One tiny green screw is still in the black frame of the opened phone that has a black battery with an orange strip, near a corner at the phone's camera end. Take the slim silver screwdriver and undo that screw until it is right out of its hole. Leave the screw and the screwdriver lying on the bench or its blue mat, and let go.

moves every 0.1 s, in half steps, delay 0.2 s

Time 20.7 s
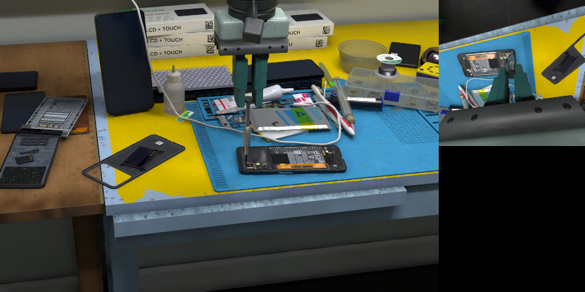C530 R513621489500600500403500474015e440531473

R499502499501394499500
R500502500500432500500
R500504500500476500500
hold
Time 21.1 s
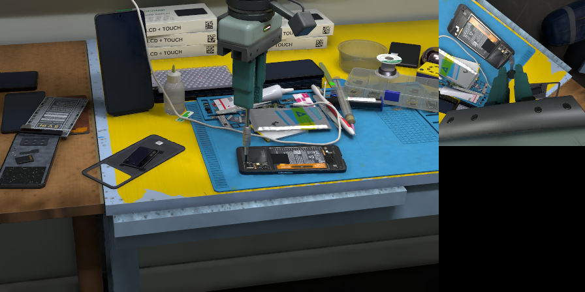C530 R513621489500600500459500409015e440533469

hold
R500488500
R500476500500510500500
R501480501500548500500
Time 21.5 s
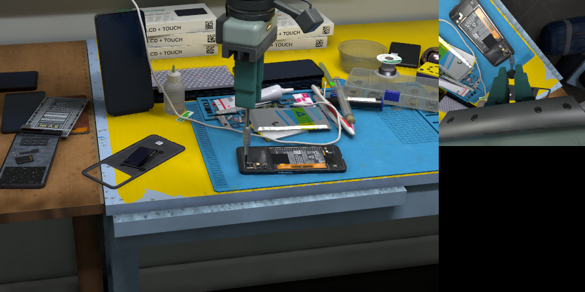C530 R513622489500600500464500407015e440533469

R499494501500588500500
R500498500500608500500
R501498499500614500500
R500500500500612500500
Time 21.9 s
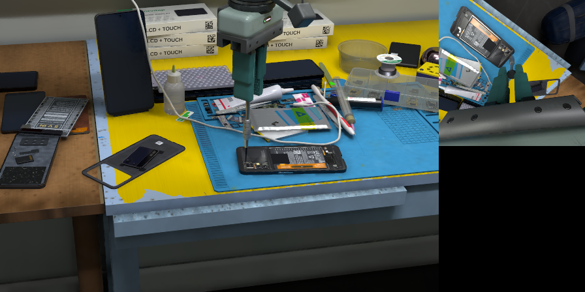C530 R513618489500600500435500424015e439530470

R500500500500614500500
R500500500500612500500
R501500501500612500500
R500500500500614500500
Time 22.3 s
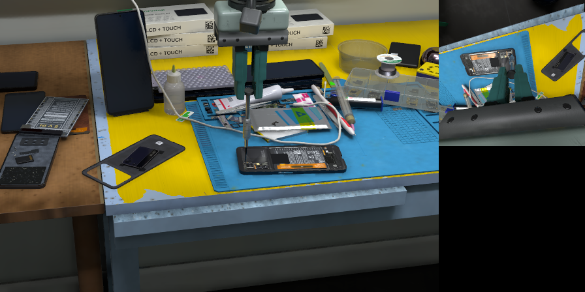C530 R513618489500600500400500508015e439528476

R500498500500610500500
R500498500500612500500
R500500500500612500500
R501502501500614500500
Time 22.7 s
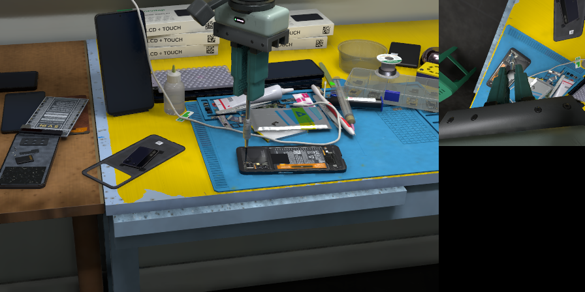C530 R513618489500600500431500573015e439528479

R500500500500612500500
R500500500500612500500
R501500499500614500500
R500500500500612500500
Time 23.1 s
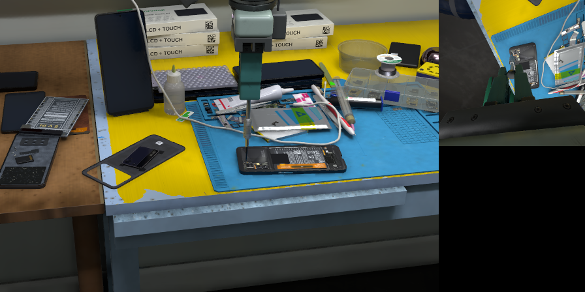C530 R513618489500600500519500598015e438528485

R500500500500610500500
R500500500500612500500
R500500500500612500500
R499498496501612499500
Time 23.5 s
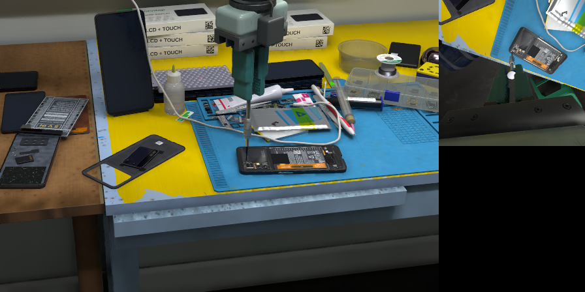C530 R513618489500600500580500561015e438529488

R499500499501614499500
R500500500500614500500
R500500503499612501500
R499500499500614500500
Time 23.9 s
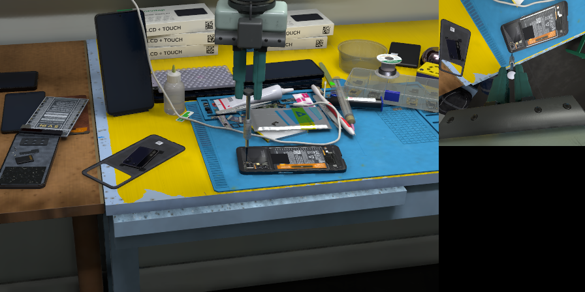C530 R513618489500600500596500472015e437530493

R500500500500614500500
R500500500500610500500
R499500501500604500500
R499500499500566500500
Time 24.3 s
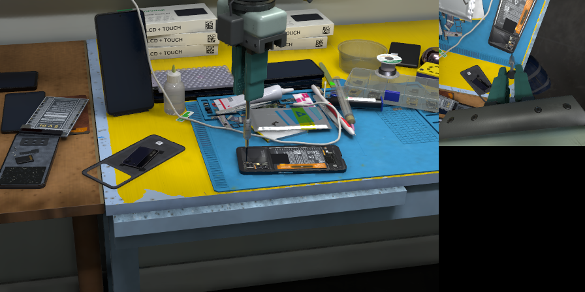C530 R513618488500600500552500415015e437531496

hold
R501502501499504501500
hold
hold
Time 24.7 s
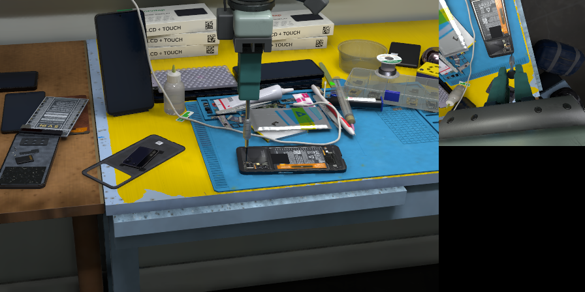C530 R513618489500600500504500400015e437532499

R501508501
R501516501
R500516500
R500508500
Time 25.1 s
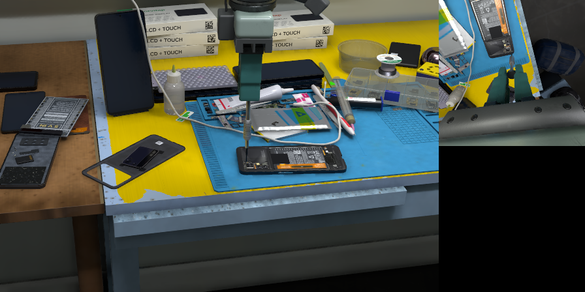C530 R513620489499600500504500400015e437534499

R500506500
R499504499501492499500
R497504497501454499500
R499504499500412500500
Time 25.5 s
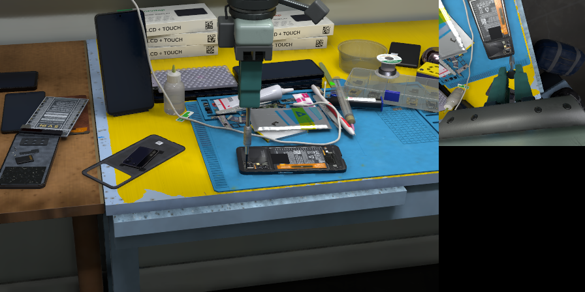C530 R513621489500600500504500400015e438534499

R500504500499392501500
R499504499500386500500
R499504499500388500500
R500504497500388500500
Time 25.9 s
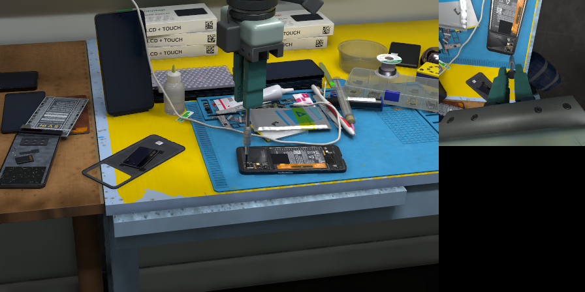C530 R513621489500600500563500423015e438532495

R501504499500384500500
R501504499500386500500
R501504499500386500500
R500504500500386500500
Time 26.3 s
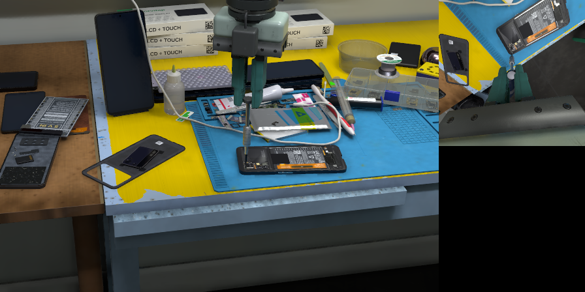C530 R513621489500600500600500495015e438531491

R501504501500384500500
R501504501500386500500
R500504500500386500500
R499504499501386499500
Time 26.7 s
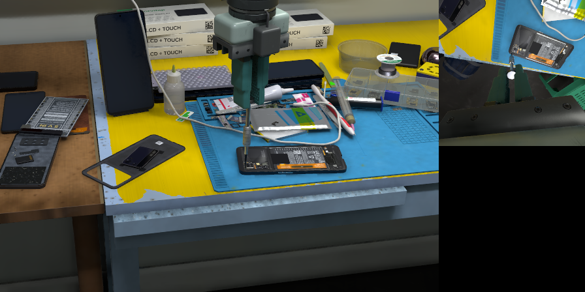C530 R513621489500600499578501563015e439530488

R499504501500386500500
R499504499500388500500
R499504499500386500500
R500504497501384501500
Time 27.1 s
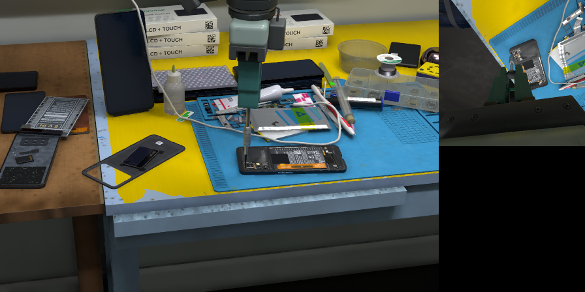C530 R513621489501600499495501600015e439529482

R501504501499384501500
R501504501499386501500
R500504500500388500500
R499504499500386500500
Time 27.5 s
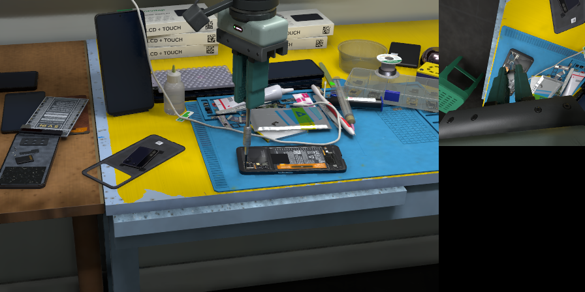C530 R514621489500600500422500563015e440531478

R497504500499384499500
R500504500500386500500
R499504499500386500500
R497504497501384499500
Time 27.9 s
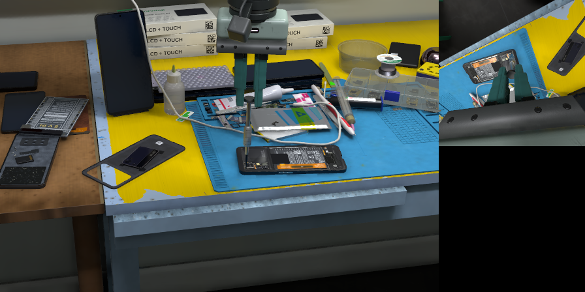C530 R513621489500600499401500485015e440531474

R499504501500386500500
R499504499500396500500
R500504500500432500500
R499504499500472500500
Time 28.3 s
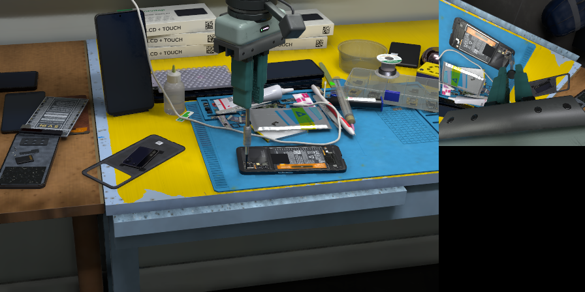C530 R513621489500600499445499417015e440532470

hold
R500500500
hold
hold
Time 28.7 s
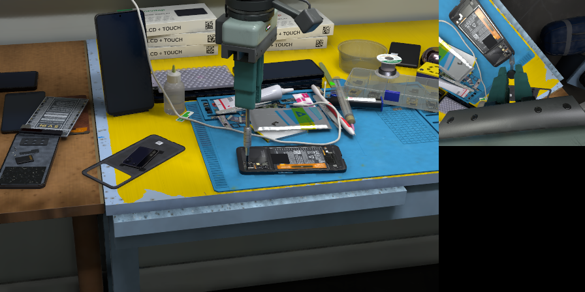C530 R513622489500600499463500407015e440533469

R500490500
R497482500
R484484501
R473492501500508500500
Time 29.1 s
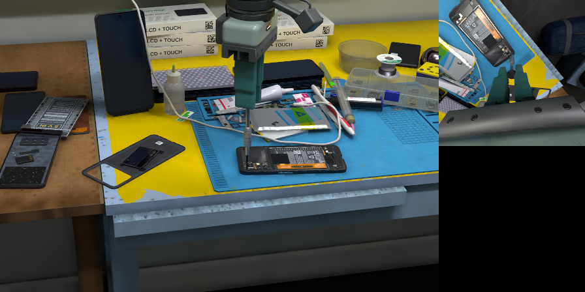C530 R513620489500600499463500407015e439531469

R482494501500546500500
R496498499501588501500
R501500499501610501500
R500500500500610500500
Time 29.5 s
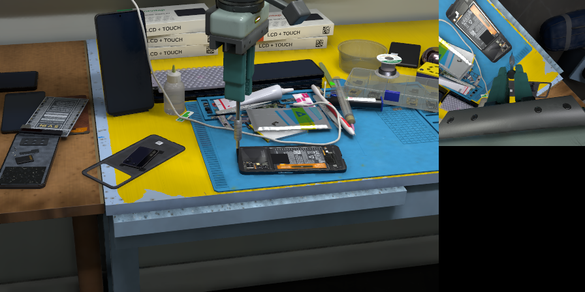C530 R509619489500600499451500413015e438526468

R499500501499610499500
R500500500500612500500
R503500500500612500500
R503498500500614500500
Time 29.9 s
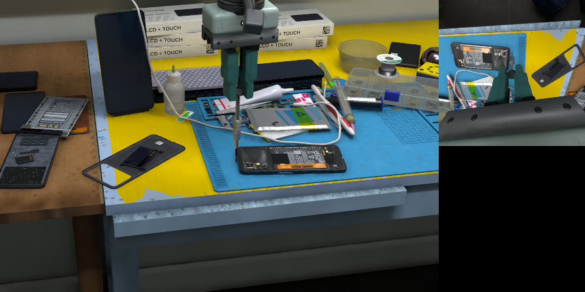C530 R509619489500600500403500477015e437525473

R500498500500612500500
R499500499500614500500
R500500500500612500500
R501500499500614500500
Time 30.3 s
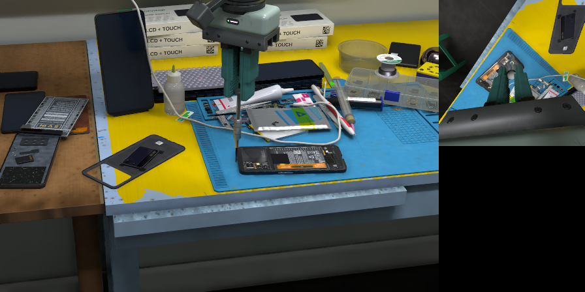C530 R510619489500600500418500557015e437524478

R501500499500612500500
R497500500500612500500
R499500499500614500500
R500500500500614500500
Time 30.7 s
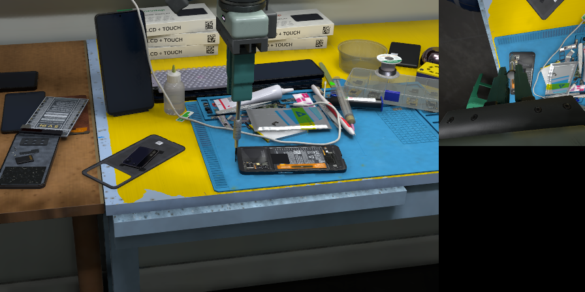C530 R510619489500600500487500599015e437524484

R500500500500610500500
R500500500500612500500
R499500499500612500500
R500500500500614500500
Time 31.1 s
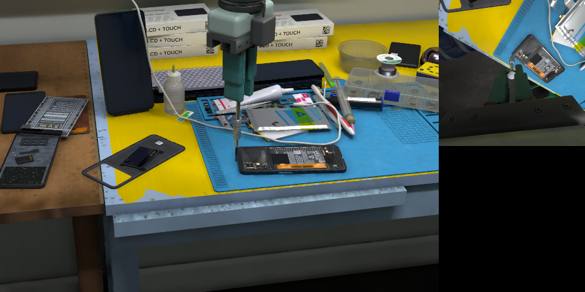C530 R510619489500600500572500569015e436525490

R499500499500612500500
R497500503499610499500
R499500501499614499500
R501500501500612500500
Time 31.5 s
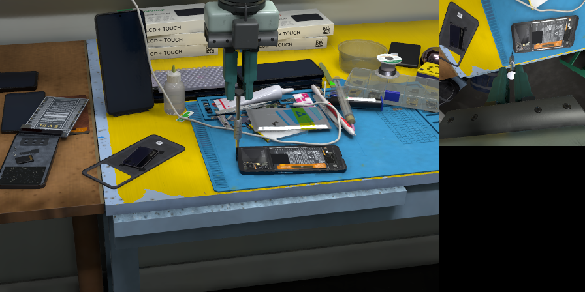C530 R509619488500600500600500492015e436526496

R500500500501614499500
R500500500500610500500
R500500500500612500500
R500500500500604500500
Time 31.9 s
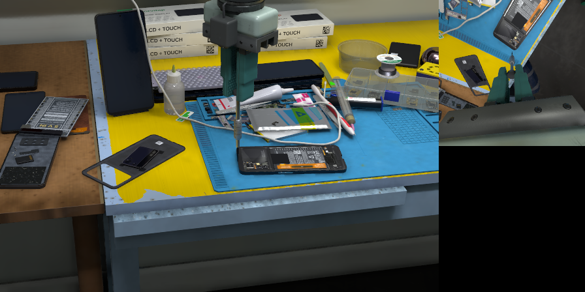C530 R509619489500600500569500427015e435527499

R500500500500566500500
R500500500500524500500
hold
hold
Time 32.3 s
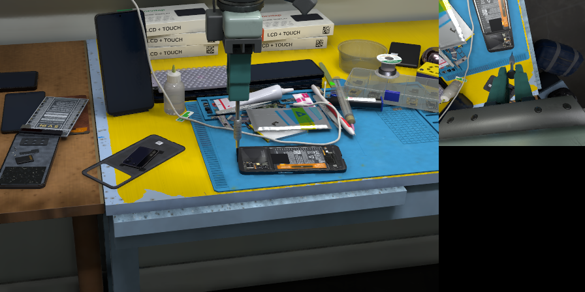C530 R509619489500600500505500400015e435529503

R508502500
R517504500
R516508499
R510510499
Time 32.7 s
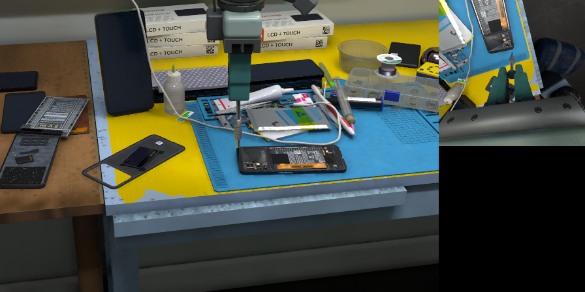C530 R511619489500600500504500400015e436531502

R506510500
R503508500
R500506500
R500506500
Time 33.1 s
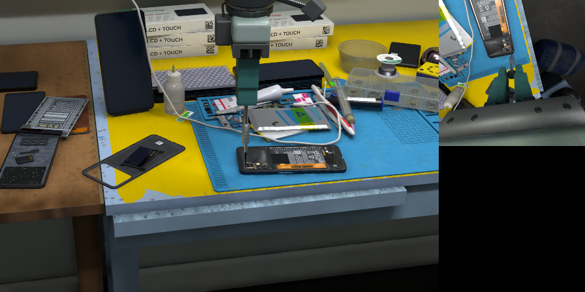C530 R513621489500600500504500400015e437534501

hold
hold
hold
R499504499500454500500
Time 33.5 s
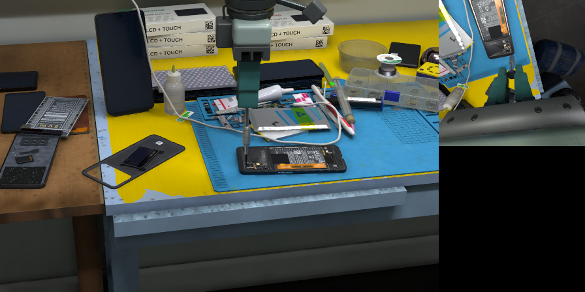C530 R513621489500600500504500400015e437534501

R499504499500408500500
R499504499500388500500
R499504499500388500500
R500504497500388500500
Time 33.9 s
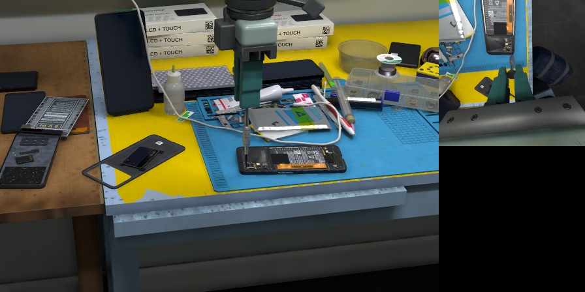C530 R513621489500600499546499411015e437533498

R503504497501384501500
R503504497501386501500
R501504499500384500500
R503504500500388500500
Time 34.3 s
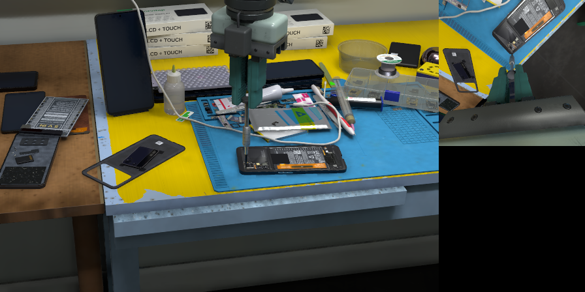C530 R513621488500600500597500474015e438531494

R503504500500386500500
R503504500500386500500
R503504500500386500500
R501504501500386500500
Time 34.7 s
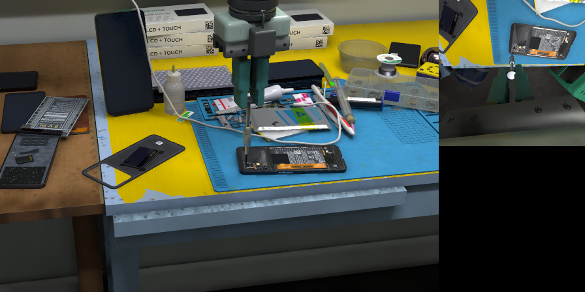C530 R513621488500600500589500546015e438531490

R500504503500388500500
R500504503500386500500
R501504501501384501500
R501504501501384501500
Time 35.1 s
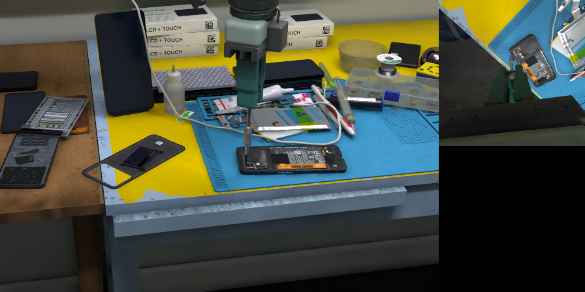C530 R514621489500600499516501599015e439530485

R499504501500388500500
R499504501500388500500
R497504500500384500500
R497504500500386500500
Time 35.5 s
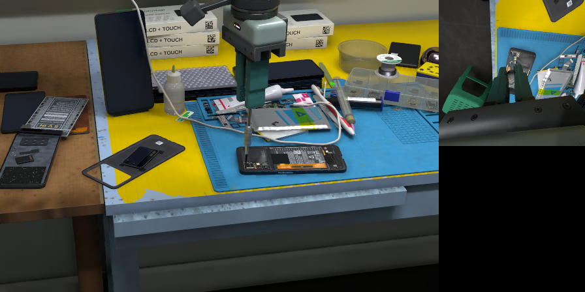C530 R514621489500600499437501578015e439530481

R497504500500384500500
R497504500500386500500
R497504500500384500500
R499504499500386500500
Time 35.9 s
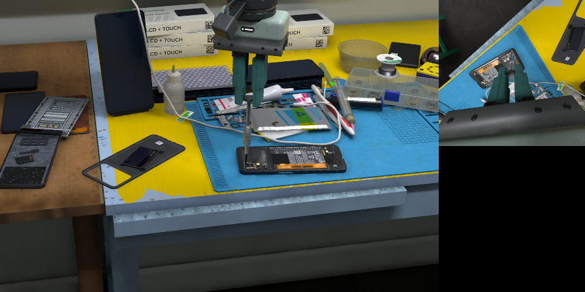C530 R513621489500600500400500505015e439530476

R499504499500386500500
R499504499500388500500
R499504499500392500500
R499502499500432500500
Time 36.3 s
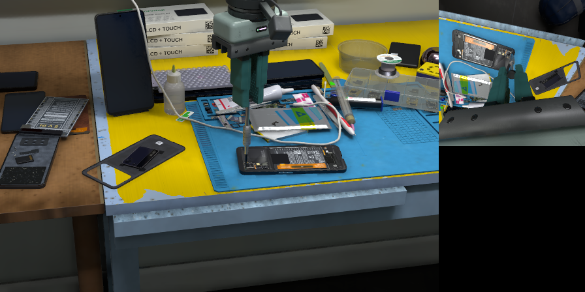C530 R513621489500600500429500429015e440531472

hold
R499502499501496499500
hold
hold
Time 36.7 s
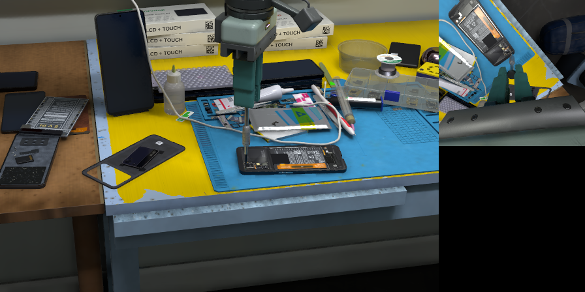C530 R513621489500600499463499407015e440531470

hold
R500492500
R497484500
R486484500
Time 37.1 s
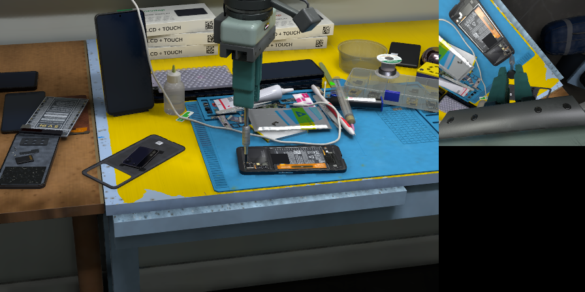C530 R513621489500600500463500407015e439531470

R476490501500508500500
R483496503499546501500
R496498501499588501500
R501500501500608500500
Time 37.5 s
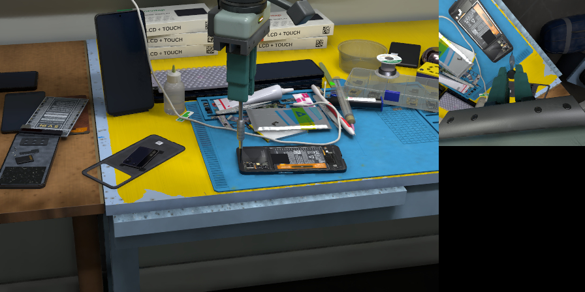C530 R509619489501600500457500410015e438526470

R501500499501612499500
R504500501500610500500
R503500500500610500500
R501500499500610500500
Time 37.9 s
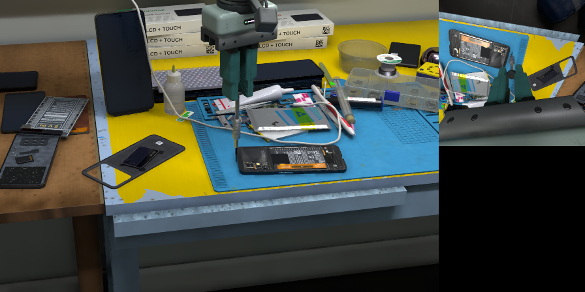C530 R509619489500600500405500468015e437525475

R501500499500614500500
R501500499500612500500
R501500499500612500500
R501498499500610500500
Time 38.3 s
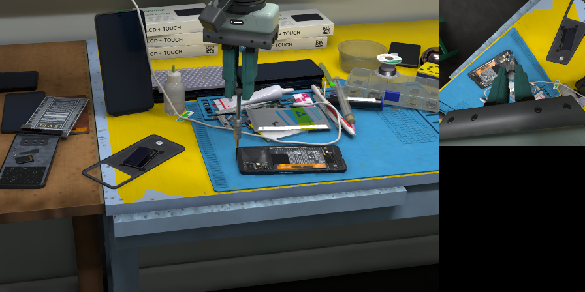C530 R510619489500600500413500548015e437524480

R501500499500614500500
R501500499500612500500
R499500499500610500500
R500500497500612500500
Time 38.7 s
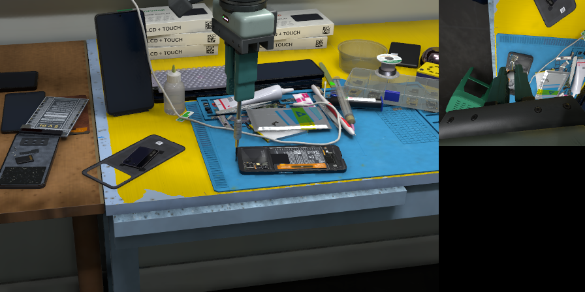C530 R510619489500600500468500595015e437524484

R500500497500614500500
R499500499500610500500
R496500501499614499500
R496500501499612499500
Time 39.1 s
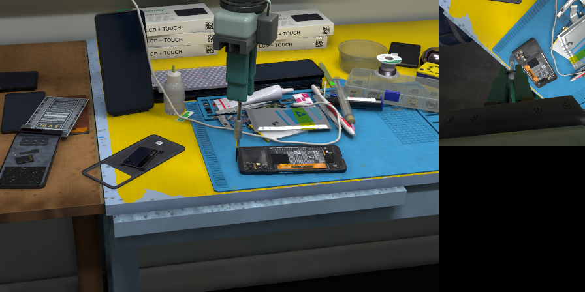C530 R510619488500600500547500588015e437525489

R497500497501612499500
R497500497501612499500
R497500500500612500500
R497500503500612500500
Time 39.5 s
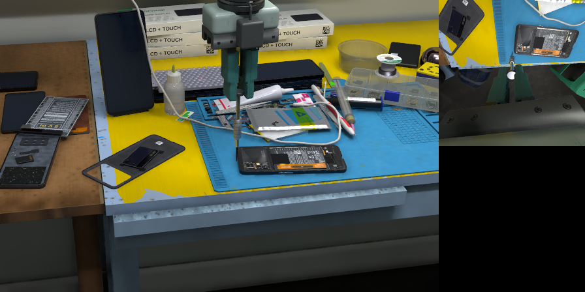C530 R509619488500600500597500523015e436525494

R499500501500612500500e497514528
R499500501500610500500e497516528
R500500503500612500500
R500500503500612500500
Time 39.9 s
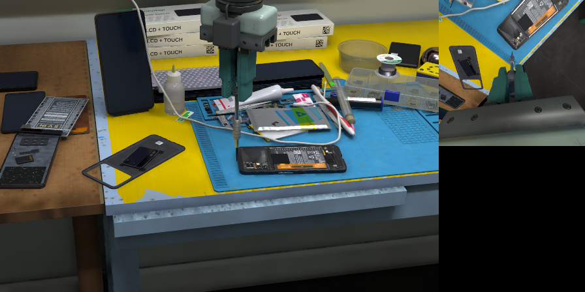C530 R509619488500600500582500443015e435527500

R501500501500606500500
R499500501500568500500
R500500500500524500500
hold
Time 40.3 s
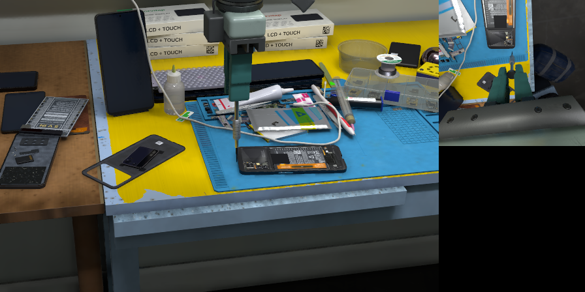C530 R509619489500600500509500400015e435530505

hold
R511502500
R520504500
R517508497
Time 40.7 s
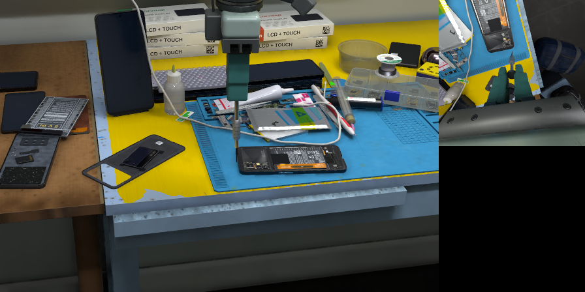C530 R509619489500600500504500400015e435530505

R510508499
R506508500
R503508500
R500506500
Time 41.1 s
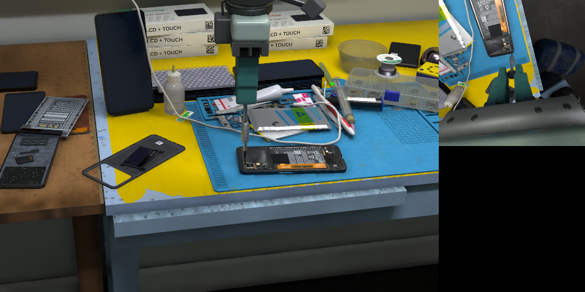C530 R512620489500600500504500400015e437534502

R500506500500494500500
R500502500500454500500
R499502499500412500500
R500502497500390500500
